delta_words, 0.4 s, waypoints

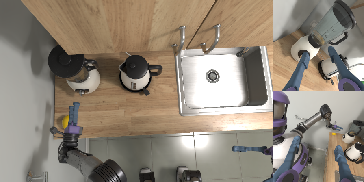R 320 703 -111, -88 41 -23, -15 22 96, 100. L -276 1029 102, 2 17 99, 48 -87 14, 57. Camera 1247, 1 99 17, 100 -1 0

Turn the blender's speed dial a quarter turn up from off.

R right 0 L right 6 down 130 away 19 tipaway 6 ccw 3 tipright 16
